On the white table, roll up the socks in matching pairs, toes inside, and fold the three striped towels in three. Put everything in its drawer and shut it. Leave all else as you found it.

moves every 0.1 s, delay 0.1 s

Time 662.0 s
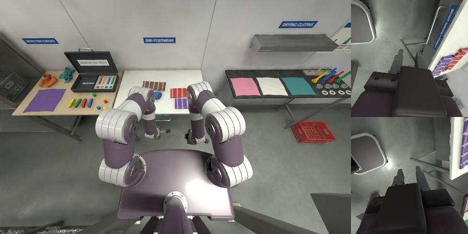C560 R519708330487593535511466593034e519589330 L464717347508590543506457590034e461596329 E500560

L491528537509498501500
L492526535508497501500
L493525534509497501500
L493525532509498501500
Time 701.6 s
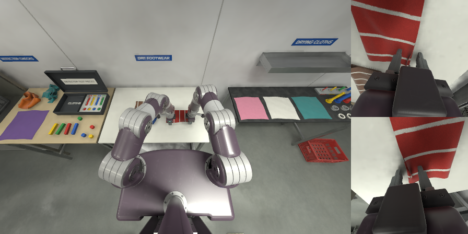C560 R527728373500600509500491600037e531606343 L484728373500600508500508400036e472611335 E500560

R499499501502500500494 L500499501502500500495
R499499501 L500499501502500500500
R499499502502500500495 L500499501502500500494
R500499503 L500499502502500500500
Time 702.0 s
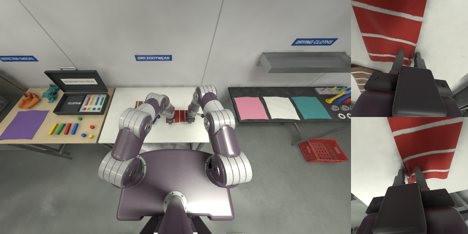C560 R527729374500599511500489599026e530606343 L484728374500599511500511401025e473611335 E500560

R500499502502500500491 L500499503502500500490
R500498502 L500499503501500500490
R500498502501500500492 L499500502501500500494
R500498502 L499499502
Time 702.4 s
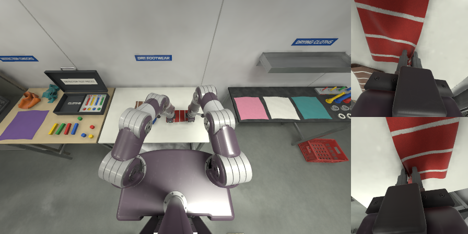C560 R527728376499599513500487599008e531606343 L484728375500599513500513401009e473611335 E500560

R500499502501500499495 L499499501501500500495
R499499502 L500499502501500500495
R499500502501500500500 L499501501
L499502501
